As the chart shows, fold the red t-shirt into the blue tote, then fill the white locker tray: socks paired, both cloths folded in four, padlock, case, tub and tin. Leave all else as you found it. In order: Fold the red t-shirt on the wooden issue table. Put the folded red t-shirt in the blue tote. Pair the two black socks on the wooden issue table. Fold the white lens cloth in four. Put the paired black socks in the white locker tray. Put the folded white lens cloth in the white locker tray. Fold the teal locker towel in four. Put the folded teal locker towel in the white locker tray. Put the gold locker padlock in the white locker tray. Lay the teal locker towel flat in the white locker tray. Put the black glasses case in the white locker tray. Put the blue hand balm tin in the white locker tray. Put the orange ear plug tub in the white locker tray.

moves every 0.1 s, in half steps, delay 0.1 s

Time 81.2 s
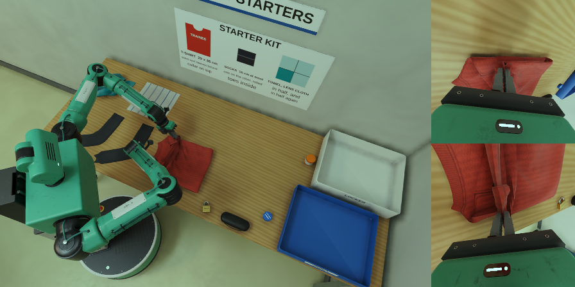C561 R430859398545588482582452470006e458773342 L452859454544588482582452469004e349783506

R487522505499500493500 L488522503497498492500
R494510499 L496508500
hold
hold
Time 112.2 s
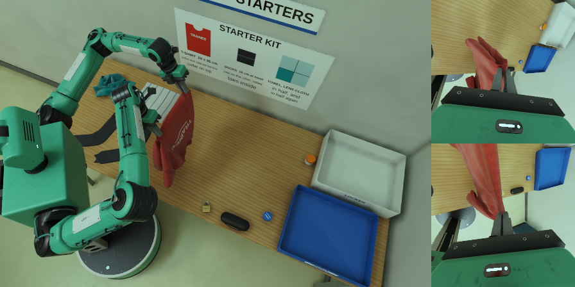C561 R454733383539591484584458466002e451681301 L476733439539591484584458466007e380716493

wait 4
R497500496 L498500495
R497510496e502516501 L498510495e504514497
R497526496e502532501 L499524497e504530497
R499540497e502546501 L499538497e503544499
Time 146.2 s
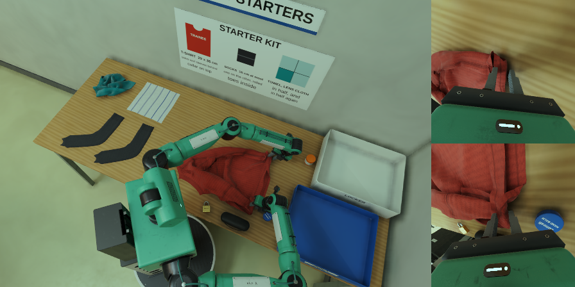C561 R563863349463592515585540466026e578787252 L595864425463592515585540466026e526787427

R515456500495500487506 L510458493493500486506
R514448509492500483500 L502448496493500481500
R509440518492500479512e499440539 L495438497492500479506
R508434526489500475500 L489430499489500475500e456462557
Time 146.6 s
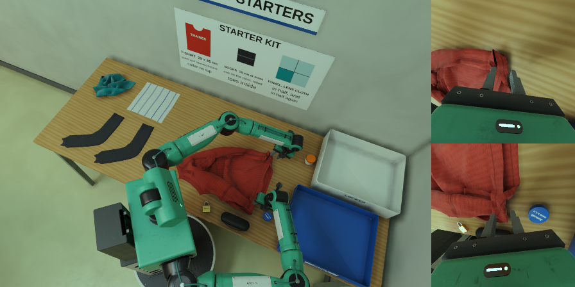C561 R567854349472595511589530465032e579779254 L598855424472595512588530464032e522782433

R509434528490500473505 L486428498489500475505e451462554
R509434528489500475500 L486428498489500475500e450464550
R507440523491500476500 L487436499489500477500
R507450519493500481500 L492448498491498481500
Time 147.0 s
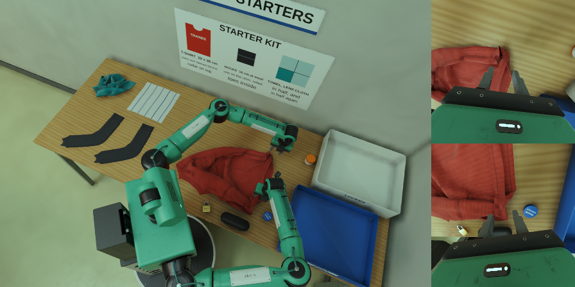C561 R569841355490599504592511463043e577764263 L595841424490599505592511463043e511774445

R504466511495500487500 L492464498495498487500
R502482505 L497480496498500495500
R500492500499500497503 L499492497498502499503
hold
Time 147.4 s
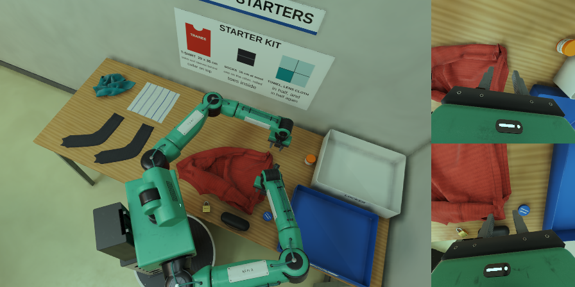C561 R570833358500600500593500463043e576757268 L594833424500600500593500463043e504771451

hold
hold
hold
hold
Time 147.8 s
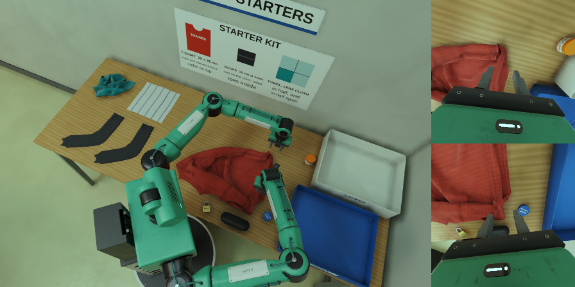C561 R571833358500600500593500463046e575757269 L594833424500600500593500462046e504771451

hold
hold
hold
R500500496
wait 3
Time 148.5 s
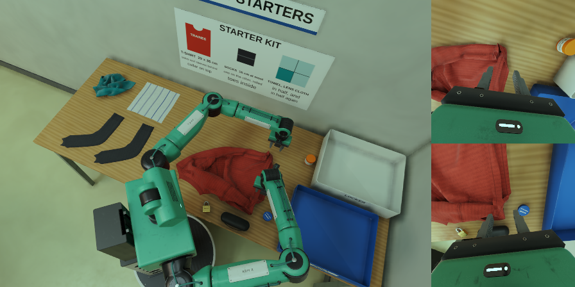C561 R571833358500600500593500463046e576757268 L594833424500600500593500462046e504771451

B500500502
B500498509
B499497520
B499495532
B499494542
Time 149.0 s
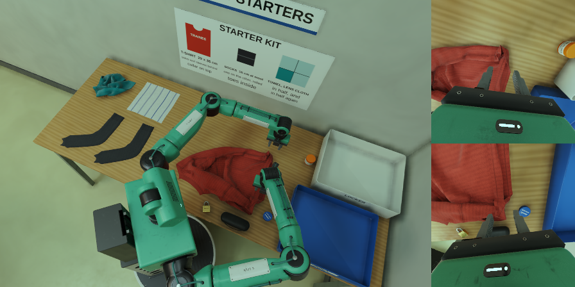C561 R570833361500600500594500465046e577757271 L591833427500600500594500465046e501771452

L496496498 B499492551
B499490559
B499489567
B499488573
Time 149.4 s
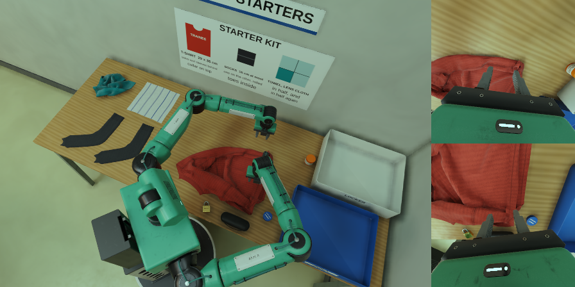C561 R561833375500600500598500479046e581757287 L573833444500600500598500479046e480771455

B499488578
B499487582
B498487583
B498487582
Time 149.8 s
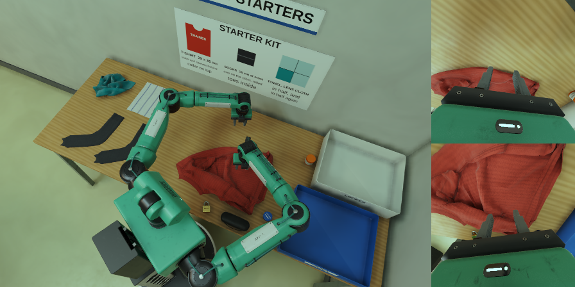C561 R545833395500600500600500501046e583757314 L541833465500600500600500501046e448771455

B499487581
B499488579
B499489575
B499489569
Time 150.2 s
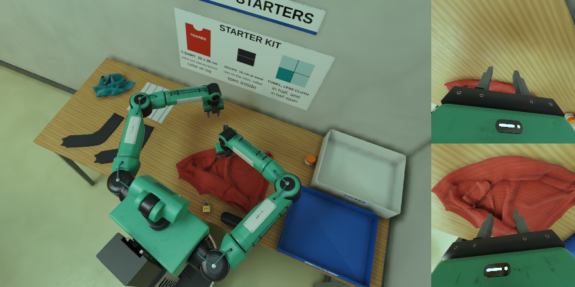C561 R523833411500600500597500525046e579757341 L503833478500600500597500524046e415771446

B499490562
B498492553
B499493543
B499494534
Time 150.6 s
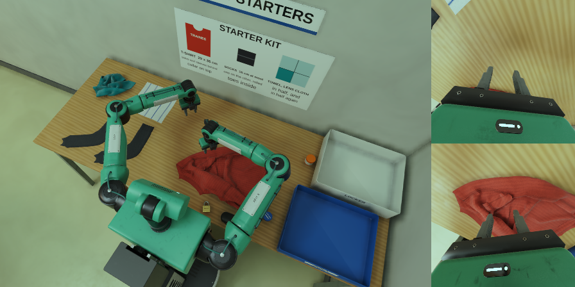C561 R503833419500600500591500542046e572757361 L472833482500600500591500541046e391771435

B500496524
B500499512
hold
hold
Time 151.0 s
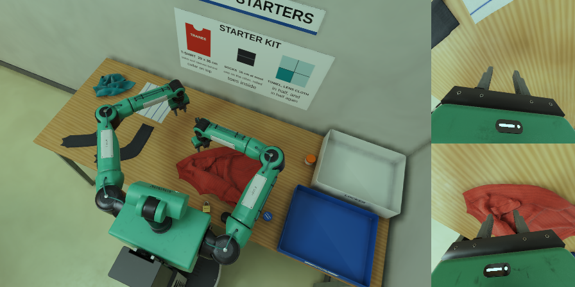C561 R495833422500600500587500548046e568757369 L459833482500600500588500548046e382771429

hold
R502498496
R508498497500498500500 L500498491500506500500
R516500499 L500498487500512500500
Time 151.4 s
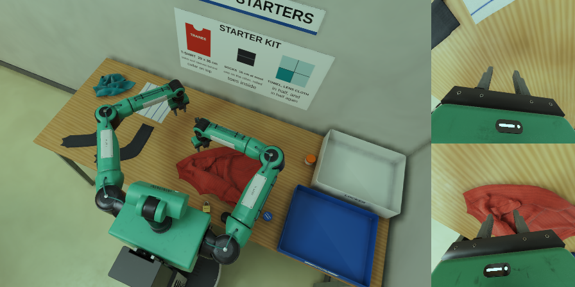C561 R495833422500600500587500549046e568757369 L459833482500600500588500548046e382771429

R528500497500496500500 L500498480500522500500
R537502497500494500500 L501498474500530500500
R541502497500492500500 L501498470500534500500
R541502497502492501500 L499498469500534500500
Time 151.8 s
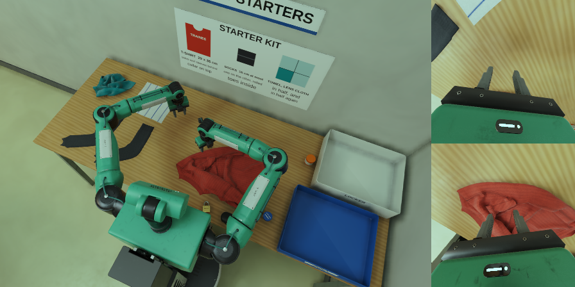C561 R501834422500600500586500552046e571758367 L459833478500600500595500532046e380771428

R541500497502492501500 L498498471500534500500
R543500498501492498500 L498500471500534500500
R543500498501492498500e520500485 L499500469500534500500e493496497
R541502497500492500500e521498483 L499500469500534500500
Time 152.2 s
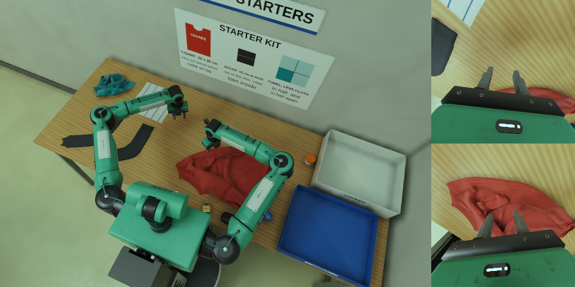C561 R510834422500600500582500557046e577759363 L459834472500600500600500507046e376772428

R541502497500492500500e520504485 L499498469500534500500
R541502497500492500500 L501498470500534500500
R540502499500492500500 L500498471500534500500
R540500499500492500500 L500498471500532500500
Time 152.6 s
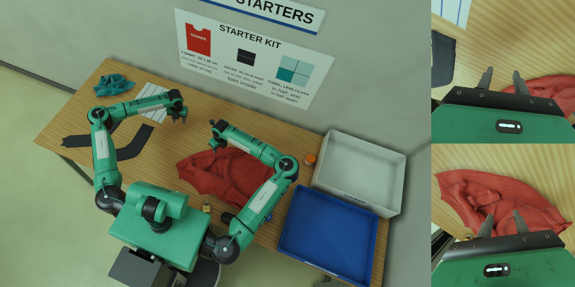C561 R518835421500600500579500562046e582759359 L458834466500600500598500483046e374771427

R541500497501492498500 L499498469500532500500
R543502498501492498500 L499500469500534500500
R541502497500492500500 L498500471500534500500
R541502497500492500500 L498500471500534500500
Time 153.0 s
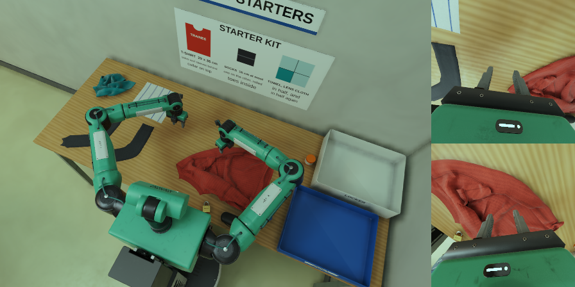C561 R527836422500600500575500566046e587761355 L458834460500600500591500459046e371771426

R541502497500492500500e517502483 L499498469500534500500
R540502499500492500500 L499498469500534500500
R540500499502492501500 L498498471500534500500e496494498
R541502497501492498503 L498500471500534500500
